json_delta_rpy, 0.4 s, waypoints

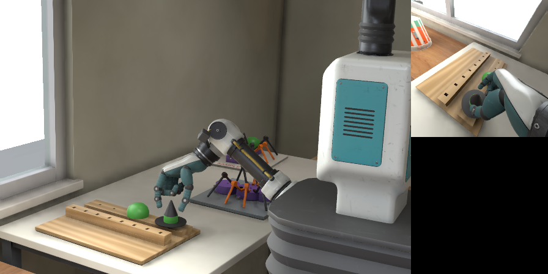R 494 -122 79, -5 42 -91, 99 11 0, 28, tips 15 17 124, 15 76 125, 7 44 74, -10 40 66, -21 39 59. Base. Camera -298 1294 663, 43 -87 -24, -89 -45 3

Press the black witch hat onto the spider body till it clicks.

{"arm": {"position": {"x": -1.1, "y": -1.6, "z": -0.5}, "rotation": {"roll": 0.0, "pitch": 0.0, "yaw": -0.1}, "grip": 0.28, "thumb": {"thumb_x": 0.1, "thumb_y": -0.4, "thumb_z": 0.0}, "index": {"index_x": 0.0, "index_y": -0.2, "index_z": 0.0}, "middle": {"middle_x": 0.0, "middle_y": 0.0, "middle_z": 0.1}, "ring": {"ring_x": 0.0, "ring_y": 0.1, "ring_z": 0.1}, "little": {"little_x": 0.3, "little_y": 0.0, "little_z": 0.0}}, "base": {"forward": 0.1, "left": -0.1, "turn_left": 0.0}}
